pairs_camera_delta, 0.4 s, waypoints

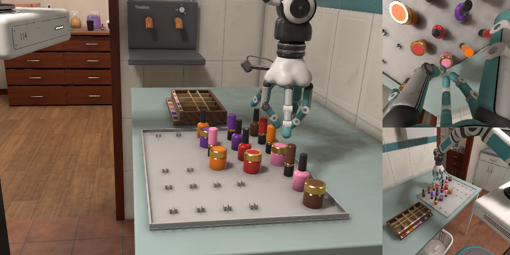R 209 -12 927, -3 95 33, 99 -2 15, 12, tips 0 -14 146, 112 -37 130, 8 12 147, -8 11 147, -113 -37 129. Base. Camera 394, 3 -94 -33

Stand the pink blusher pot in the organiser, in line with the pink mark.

position x=+0 y=+4 z=+2 rotation rx=-0.1 ry=-0.1 rz=-0.1 grip=+12 thumb thumb_x=+0 thumb_y=-8 thumb_z=+0 index index_x=-1 index_y=+1 index_z=+0 middle middle_x=+4 middle_y=+6 middle_z=+0 ring ring_x=-4 ring_y=+6 ring_z=+0 little little_x=+0 little_y=+0 little_z=+0 | base forward=+0 left=+0 turn_left=+0.0
